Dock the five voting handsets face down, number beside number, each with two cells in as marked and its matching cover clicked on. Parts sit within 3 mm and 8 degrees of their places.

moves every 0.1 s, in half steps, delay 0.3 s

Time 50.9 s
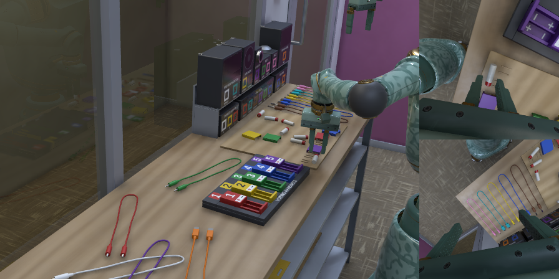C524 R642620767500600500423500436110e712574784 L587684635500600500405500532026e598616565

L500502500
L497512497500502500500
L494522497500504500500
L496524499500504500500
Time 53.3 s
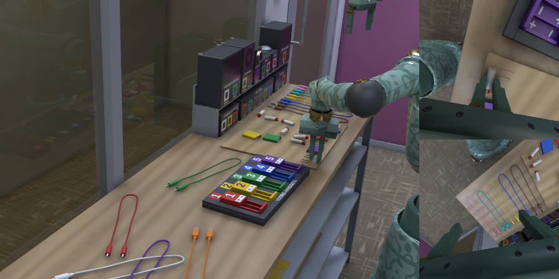C524 R642620767500600500423500436110e712574784 L586690635500600500406500534013e596616566

L480466469500484500500
L461478443500470500500e550516465
L444486418499460501500e562524458
L437492402497452500500e561524462
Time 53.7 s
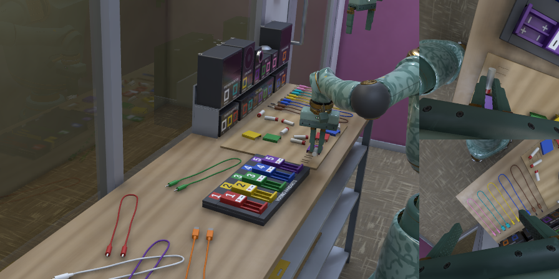C524 R642620767500600500423500436110e712574784 L584682633500600501404500529013e601616562

L432496395497448500500e554522472
L428500394499446501500
L427500392499446501500
L428502391497446500500e516502493
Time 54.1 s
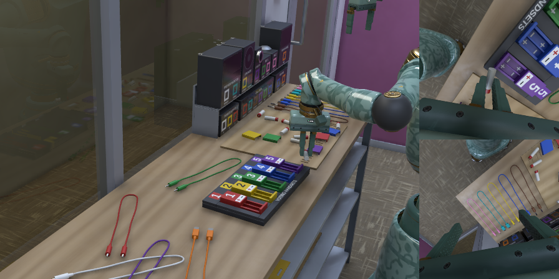C524 R642620767500600500423500436110e712575784 L571680614501600500400501497013e613621554

L427500392499446501500e508506497
L427500392499448501500e494502503
L428500391499448501500e484496507
L428500391496446501500e473492513
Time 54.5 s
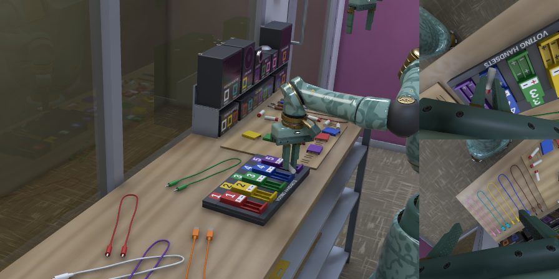C524 R642620767500600500423500436110e712574784 L556680592501600501409501460013e617622552

L427500392496446501500e462486518
L430500398496450501500e455484525
L435504406497454503500
L451508431497466503500
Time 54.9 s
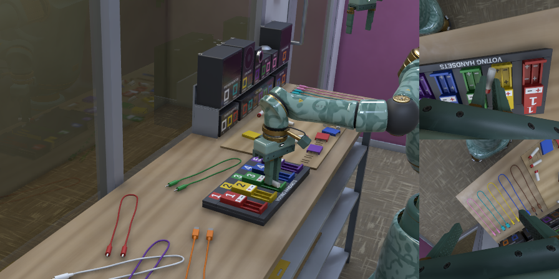C524 R642620767500600500423500436110e712574784 L540680567501600501433502425013e612621555

L469512455499478501500
L485506479499490501500
hold
hold
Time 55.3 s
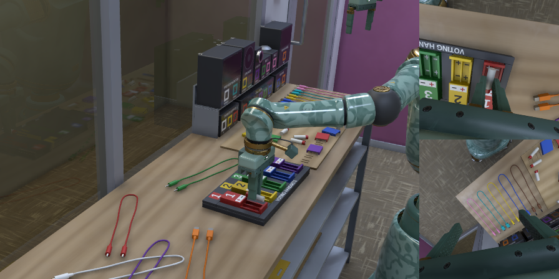C524 R642620767500600500423500436110e712574784 L531682555501600501450501413013e603618560

L501500499
hold
L500502500497500500500
L500506503
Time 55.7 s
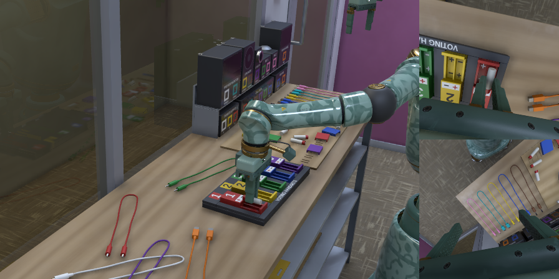C524 R642620767500600500423500436110e712574784 L530682555500600501451501413013e602617561

L500514503
L500518500
L501518499
L501520499
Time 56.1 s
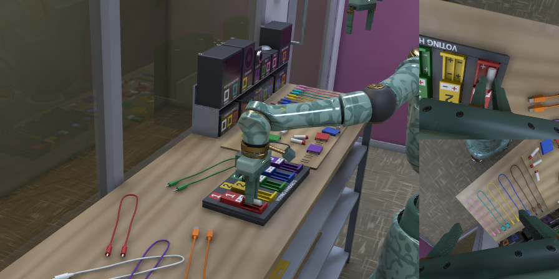C524 R642620767500600500423500436110e712574784 L530684555500600499451500413013e602617561

L501518499
hold
hold
hold
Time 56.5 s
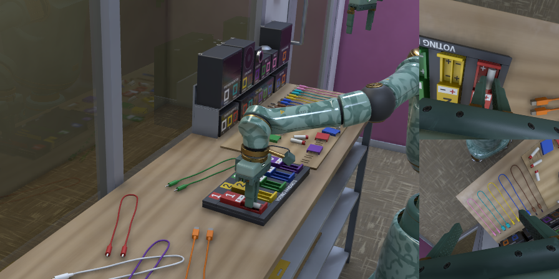C524 R642620767500600500423499436110e712574784 L530686555500600500451500413013e601617562

L500506497
L500502497500500500510
L500502497500500500506
hold
L500498500
L501494501
L501486501
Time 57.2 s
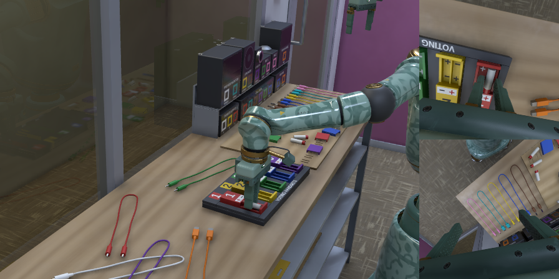C524 R642620767500600500423500436110e712574784 L530686555500600500451500413019e601617562

L501480501
L508482511
L514492520
L511510514
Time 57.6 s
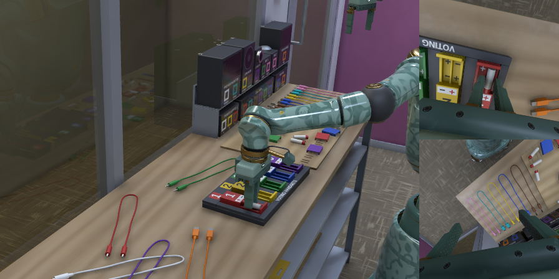C524 R642620767500600500423500436110e712574784 L530684555500600500451500413019e602617561

L506522506
L503524500
L501526499
L501526499
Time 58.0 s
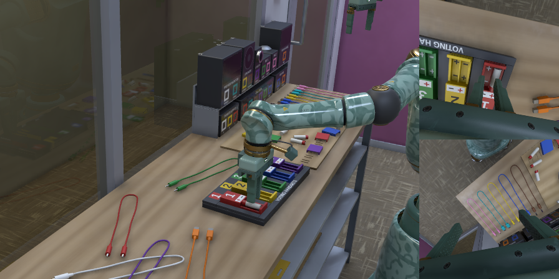C524 R642620767500600500423499436110e711574784 L532684557499600499452499413019e604618560

hold
hold
L503496503
L504476504
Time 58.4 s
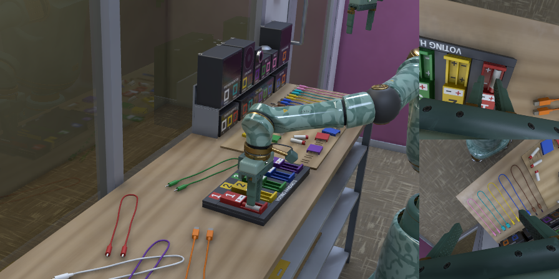C524 R642620767500600500423499436110e711574784 L532685557499600498451498413020e604618560

L510470518
L518478538e518508490
L529490572501498499500e525512486
L539498599501498499505e523510486
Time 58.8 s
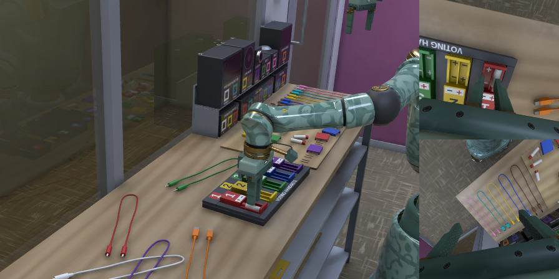C524 R642620767500600500423500436110e712574784 L532683558500600499451499413019e605618559

L548500619e520504489
L552500626e507500496
L553498627501498499500e496494501
L553500627e487494507
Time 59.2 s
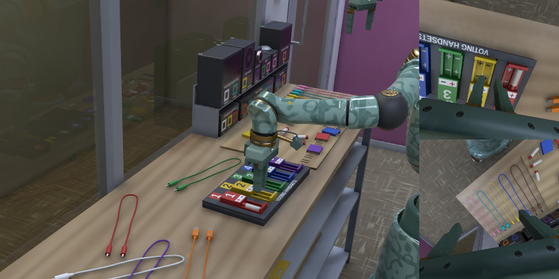C524 R642620767500600500423500436110e712574784 L539681574500600499452499412024e610620556

L552500626
L552500629
L552500629501498499500
L553500627
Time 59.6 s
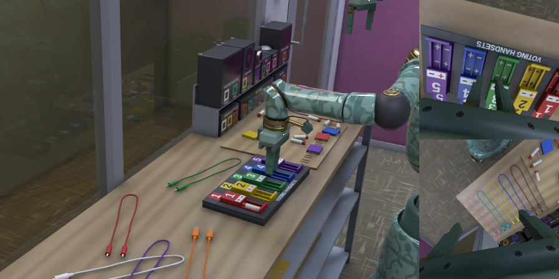C524 R642620767500600500423500436110e711574784 L550681599499600499453499412024e607619557

L553500627
L552500629
L551500627501498499500e426478582
L552502626e429474590
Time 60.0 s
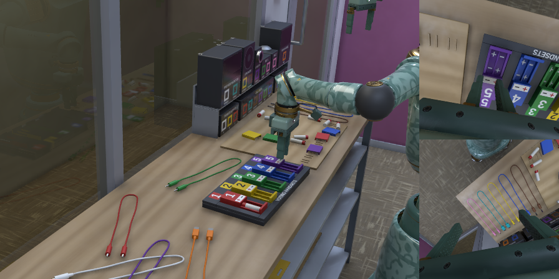C524 R642620767500600500423500436110e712574784 L562681629499600499454499411024e596615566

L549504620e435478602
L546508612e443482607
L535516586
L522522557
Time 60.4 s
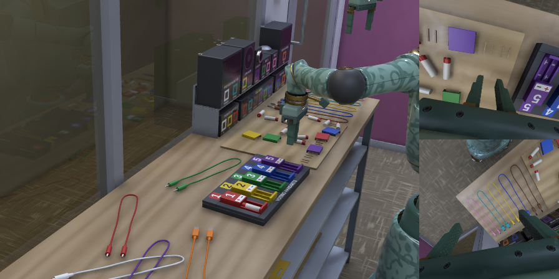C524 R642620767500600500423500436110e712574784 L571681651500600499455499411024e582610585

L513518527
hold
hold
hold
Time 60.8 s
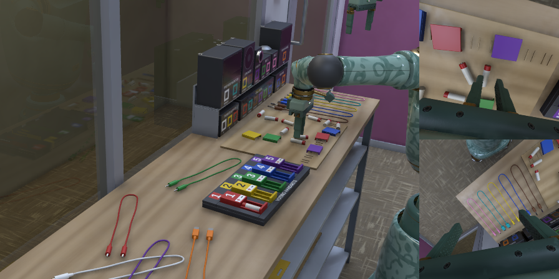C524 R642620767500600500423500436110e712574784 L577685667500600499455499411024e576609598

L500508500500498500500
L500518500
L500520500
L500516500
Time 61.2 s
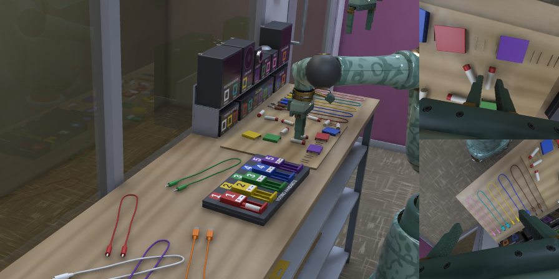C524 R642620767500600500423500436110e712574784 L578686667500600499455500411024e576610598

L500510500
L501506499
hold
hold
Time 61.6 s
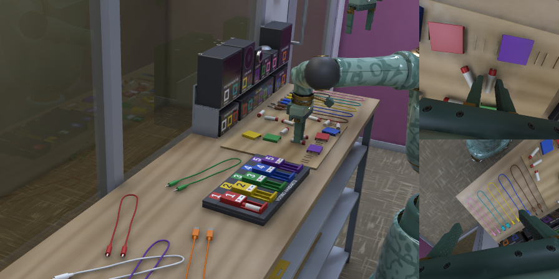C524 R642620767500600500423500436110e712574784 L578689667500600499455499410024e576611599

L500500500503500500485
hold
L501500499500500500500
hold
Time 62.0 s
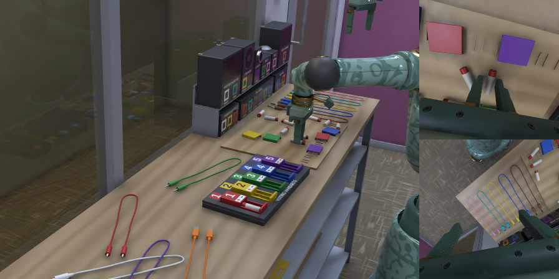C524 R642620767500600500423500436110e712574784 L578690667500600500455500410013e576611599

hold
L500498500500500500495
L500498500500500500504
hold
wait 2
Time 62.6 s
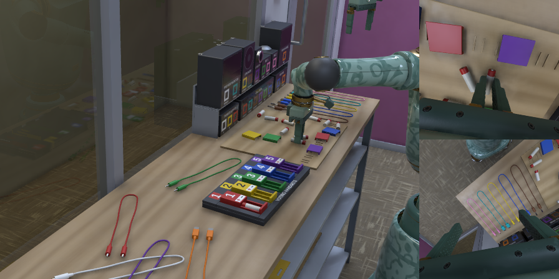C524 R642620767500600500423500436110e712574784 L578690667500600500455500410013e576611599

hold
L500474500
L500452497
L494450483
L487466462
L473478431
L462486402
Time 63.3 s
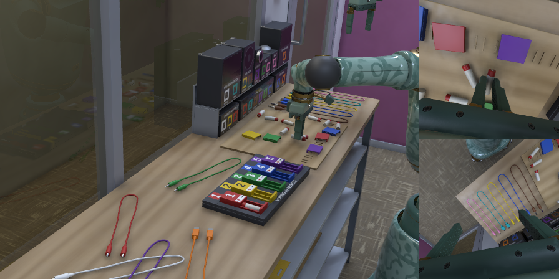C524 R642620767500600500423500436110e712574784 L577684667500600500455500411013e577609596

L455492384500502500500
L451498377
L451500374
L451500374
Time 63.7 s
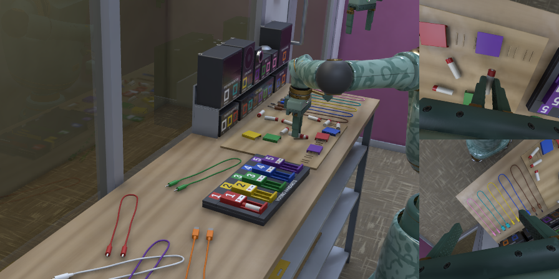C524 R642620767500600499423500436110e712574784 L571680651500600500455501411013e586611578

L451500374499502501500
L449500373e561520454
L449500373e552520465
L449500373e540518475
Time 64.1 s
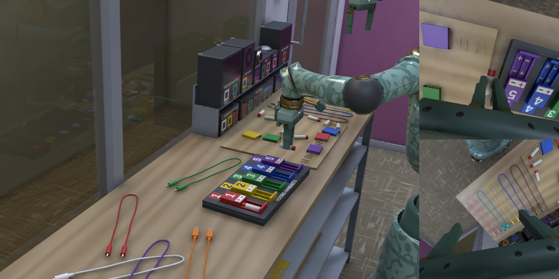C524 R642620767500600499423500436110e712574784 L561679626501600501454501411013e600615563

L448500374499502501500e533514482
L448500371e520512489
L449500373e506508497
L448500374496502501500e497502503
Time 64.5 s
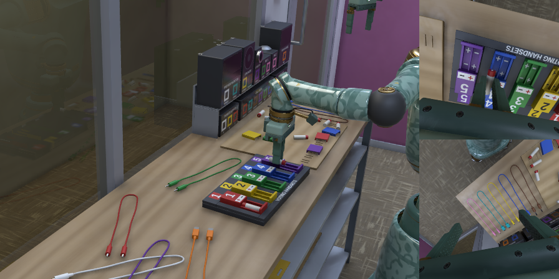C524 R642620767500600500423500436110e712574784 L549680596500600501453501412013e609619556

L451500380e486498508
L455502390e477494514
L466508415
L476510445
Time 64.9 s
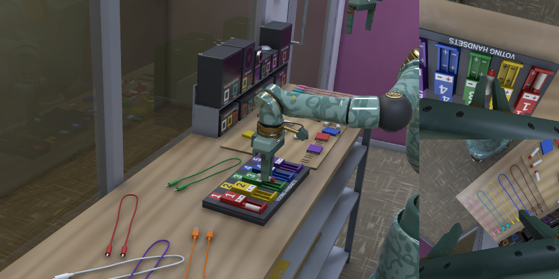C524 R642620767500600500423500436110e712574784 L539680574501600501452501412013e609620556

L487508473
L494502491
hold
hold
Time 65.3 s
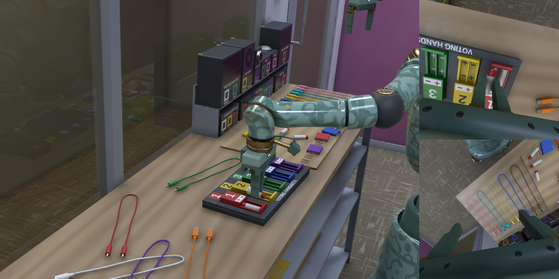C524 R642620767500600500423500436110e712574784 L533682559500600500452500412013e605619559

L500500500
L499502501500502500500
L499504501
L500506500
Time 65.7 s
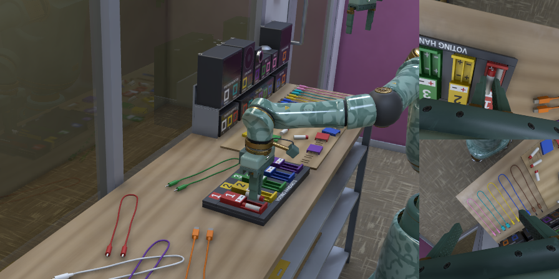C524 R642620767500600500423500436110e712574784 L533682558500600500452500412013e605619559

L500510500
L500514500
L500518500
L499518499
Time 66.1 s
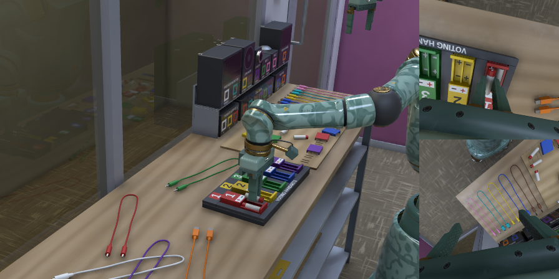C524 R642620767500600500423500436110e712574784 L533683558500600500451500413013e605618559

L500512500
hold
hold
L500504500
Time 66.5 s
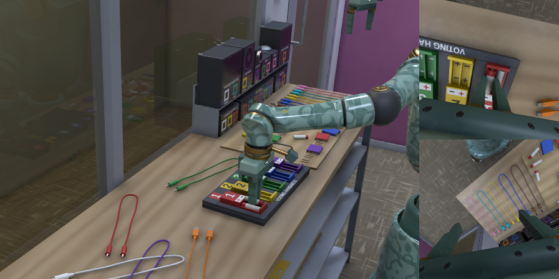C524 R643620767500600500423499436110e712574784 L533685558500600499451499413013e604618560

L500500500501500499510
L500498500501500499506
hold
hold
hold
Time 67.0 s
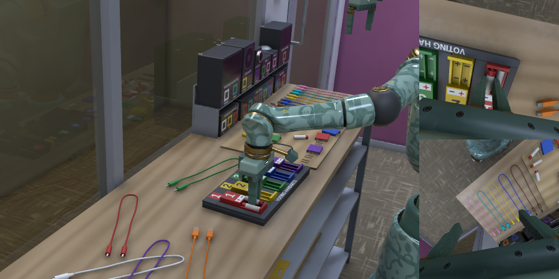C524 R642620767500600500423500436110e712574784 L532685558500600500451500413020e604618560

L500488500
L500478497
L496480487
L493492479
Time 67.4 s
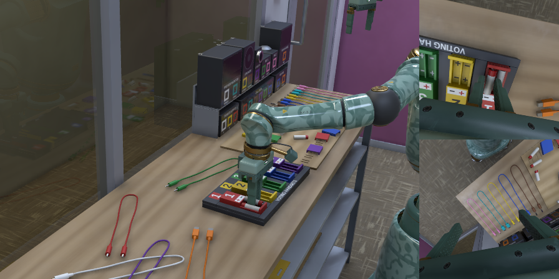C524 R642620767500600500423500436110e712574784 L532684558500600500451500413019e604618560

L493510484
L497526492
L501528499
L501528499
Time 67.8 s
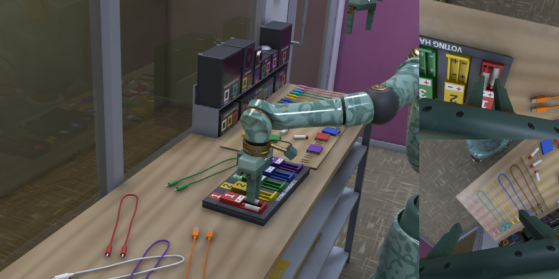C524 R642620767500600500423500436110e712574784 L531683556500600500451500413019e603618560

hold
hold
hold
L500496497
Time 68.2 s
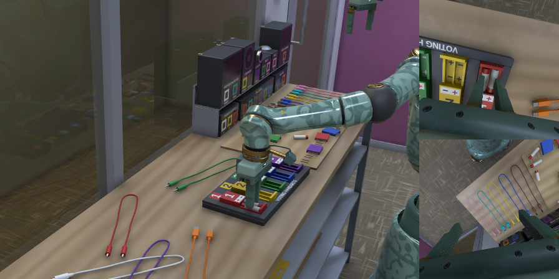C524 R643620767500600499423499436110e712574784 L531685556500600500451500413019e602617561

L501476501
L508470514500504500500
L523476534500510500500e528514483
L538490564500520500500e538520476
L548498591500530500535e541518476
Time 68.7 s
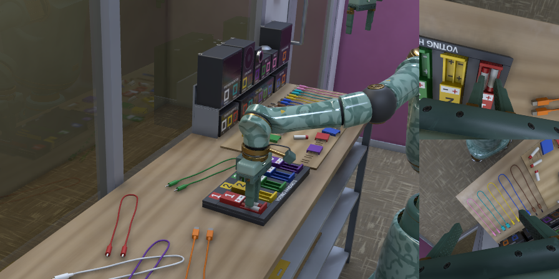C524 R642620767500600500423500436110e711574784 L531683556500600500451500413019e604618560

L558500606500536500500e538512479
L563498615501538499500e530508485
L565498619501538499500e517504492
L565498619501538499500e506502497
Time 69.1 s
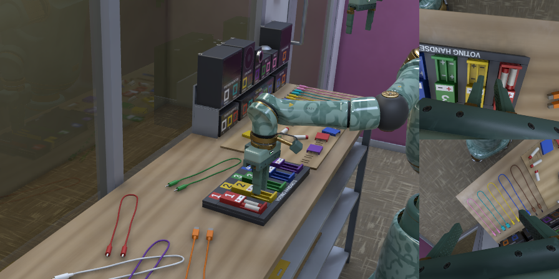C524 R642619767500600500423500436110e712574784 L541681573500600499435499424054e612621555

L565500619501538499500e496498501
L566500618503538497500
L565500619503538497500
L565500619503538497500
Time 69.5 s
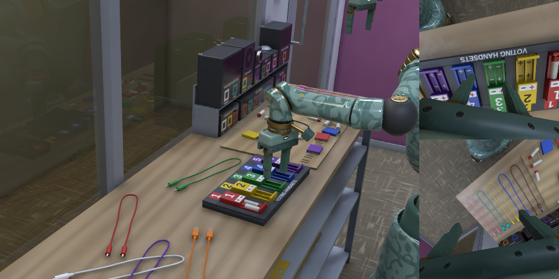C524 R642620767500600500423500436110e712574784 L554681597499600499417499444054e613622554

L565500619501538499500
L565498619501538499500
L563498618501538499500
L565500616501538499500
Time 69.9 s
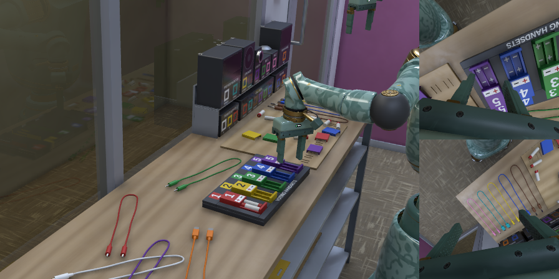C524 R642620767500600500423500436110e712574784 L565681618499600500406499465054e605618559

L565500619501538499500e415468593
L565500619501538499500e416462611
L565498616501538499500
L566500615501538499500
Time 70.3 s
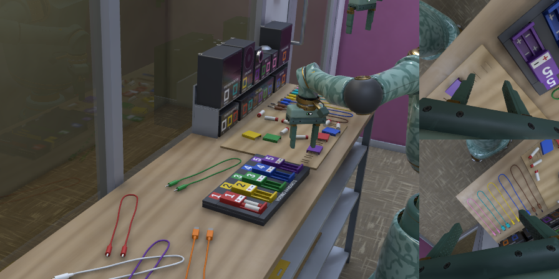C524 R642620767500600500423500436110e712574784 L580681645499600499400499495054e589612574

L565504610501536499500
L559508602501534499500
L546516575501526499500
L531520548503516497500
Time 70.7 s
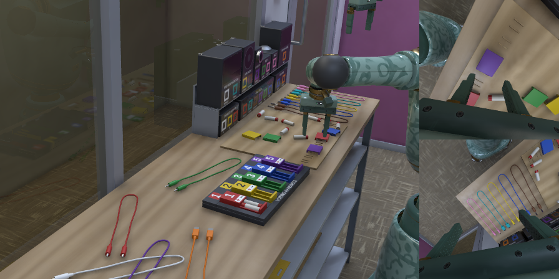C524 R642620767500600500423500436110e712574784 L592681666499600499402499518054e575606601

L514514523
L504506507501502499500
hold
hold
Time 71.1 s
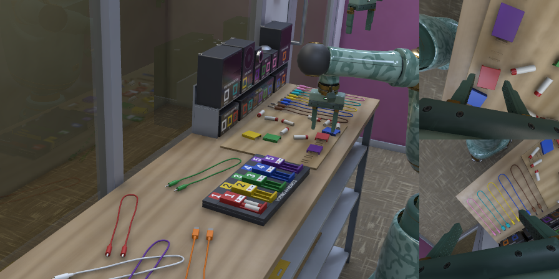C524 R642620767500600500423500436110e712574784 L600684679500600500406500533054e572607616

L500510500
L499522499501502501500
L499526499
L500520500
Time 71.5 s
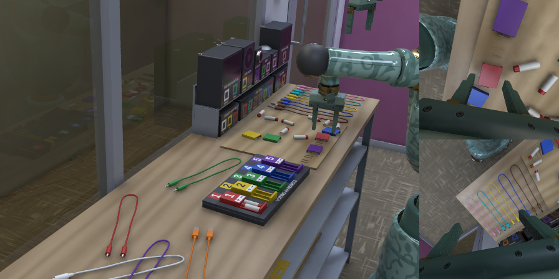C524 R642620767500600500423500436110e712574784 L600686680500600500406500534054e572608616

L503514500
L501508499
hold
hold
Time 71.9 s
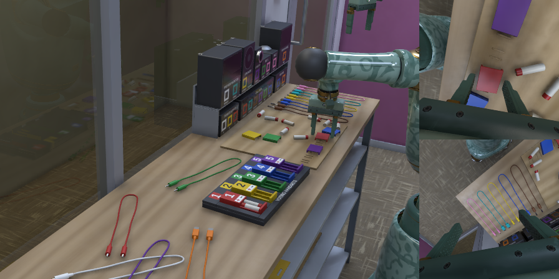C524 R642620767500600500423500436110e712574784 L600690680500600500406500535054e572611617

L500498500500500500481
hold
hold
hold
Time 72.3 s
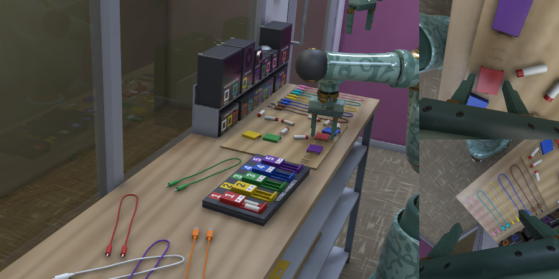C524 R642620767500600500423500436110e712574784 L600690680500600501406500534041e572611617

L501500499500500500493
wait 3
L500474500
L500450497
L492448483500494500500
L479464462500486500500
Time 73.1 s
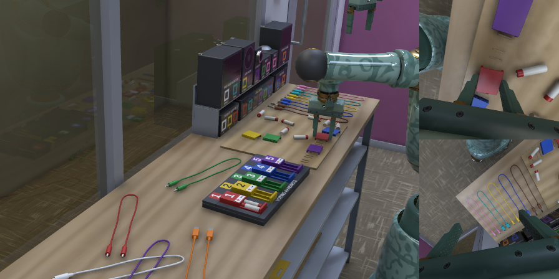C524 R642620767500600500423500436110e712574784 L600689680500600501406500535041e572610616

L456478431501476499500
L439488402504468499500
L432494384504462499500
L432498378503458500500
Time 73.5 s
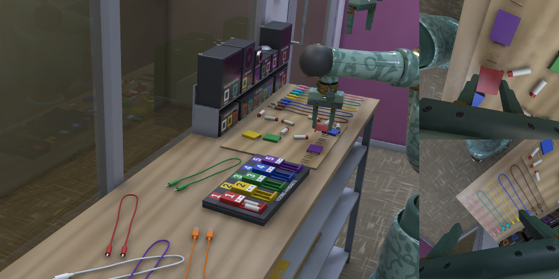C524 R642620767500600499423499436110e712574784 L593680670500600502403500523041e574606604

L434500374503458500500
L437502374504458501500
L435500373504458501500
L434500371503458503500e596536427
